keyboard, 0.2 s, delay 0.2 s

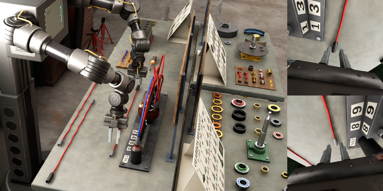R -61 1151 1360, -6 94 -34, 98 0 -18, 26. L 44 1150 1905, 5 97 25, -98 0 20, 28. Base. Camera 1219, 4 55 84, 100 -7 0

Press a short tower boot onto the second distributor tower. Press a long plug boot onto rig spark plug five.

R> a1 f16 s6 L> d1 f16 w5
